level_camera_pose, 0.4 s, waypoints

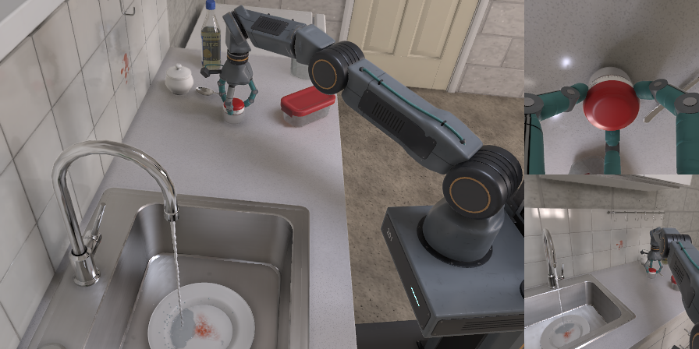R -37 767 1196, -4 100 4, 25 -3 97, 54, tips 0 -36 145, 32 16 145, -29 18 144. Camera 820, 4 66 75, 100 -6 0
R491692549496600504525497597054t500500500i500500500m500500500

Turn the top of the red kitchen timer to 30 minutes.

R491694549496600504594502533040t500528489i462480478m535478481
